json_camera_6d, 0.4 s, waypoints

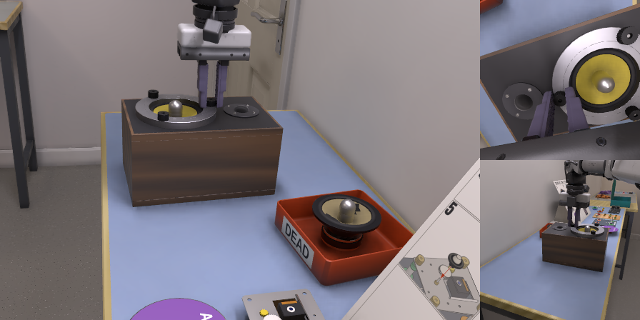R -49 -102 837, -7 89 45, -97 4 -24, 16. Base. Camera 433, 8 -89 -44
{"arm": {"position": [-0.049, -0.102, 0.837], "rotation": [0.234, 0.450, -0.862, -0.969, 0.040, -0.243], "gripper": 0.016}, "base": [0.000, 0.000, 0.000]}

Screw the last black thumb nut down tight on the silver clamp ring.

{"arm": {"position": [-0.050, -0.102, 0.837], "rotation": [-0.413, 0.380, -0.828, -0.907, -0.252, 0.337], "gripper": 0.009}, "base": [0.000, 0.000, 0.000]}
